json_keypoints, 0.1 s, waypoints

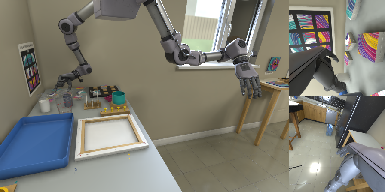R 557 -412 251, 28 -10 -95, -47 -88 -5, 96, tips 15 -12 123, 26 105 124, 5 106 125, -16 106 122, -40 102 103. L -311 311 80, -28 -77 -57, 96 -27 -11, 45, tips 15 -6 124, 24 -87 126, 5 -44 74, -11 -40 66, -27 -38 59. Base. Camera -204 -852 474, 39 84 -37, 92 -39 6
{"right": {"points": [523.5, -400.3, 366.0, 584.6, -361.2, 254.2, 529.8, -463.3, 248.7], "thumb": [15.0, -12.0, 123.1], "index": [25.9, 105.4, 124.4], "middle": [5.0, 106.3, 125.3], "ring": [-16.1, 106.2, 121.7], "little": [-39.7, 102.0, 103.2]}, "left": {"points": [-277.3, 403.5, 147.9, -280.2, 301.9, 76.2, -342.2, 319.5, 83.0], "thumb": [14.8, -5.6, 124.3], "index": [24.1, -87.0, 125.8], "middle": [5.0, -43.6, 74.1], "ring": [-11.3, -40.0, 65.6], "little": [-27.1, -37.9, 59.0]}, "base": [0.0, 0.0, 0.000]}

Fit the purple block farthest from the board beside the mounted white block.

{"right": {"points": [523.8, -400.1, 365.6, 585.0, -361.1, 253.8, 530.2, -463.2, 248.4]}, "left": {"points": [-333.7, 391.0, 139.4, -345.4, 290.1, 67.7, -405.8, 313.2, 74.5], "thumb": [14.9, -6.3, 124.3], "index": [24.1, -86.6, 125.8], "middle": [5.0, -43.6, 74.2], "ring": [-11.5, -40.2, 65.2], "little": [-27.5, -38.2, 58.2]}}
